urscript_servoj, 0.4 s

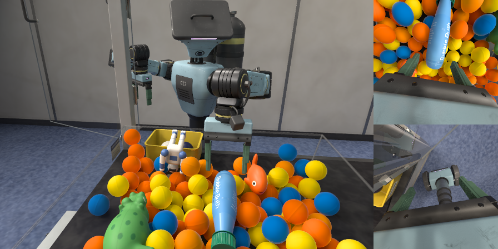R joints 106 13 -81 100 -72 100 -90, 357 10 1056, 0 0 -100, 0 -100 0, 110. L joints 119 60 -113 44 93 -94 -158, 475 648 1051, 11 12 -99, 66 -75 -2, 78. Torso joints 213. Camera 895 1017 1390, -58 -72 -38, -78 62 0
servoj([1.8512, 0.2231, -1.4066, 1.7390, -1.2590, 1.7410, -1.5761]) # right
rq_move(0) # right
servoj([2.0813, 1.0517, -1.9755, 0.7716, 1.6286, -1.6395, -2.7523]) # left
rq_move(74) # left
set_torso([0.213])

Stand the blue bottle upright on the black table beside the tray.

servoj([1.9916, 1.0557, -1.9617, 0.7628, 1.6351, -1.5735, -2.7321]) # left
rq_move(81) # left
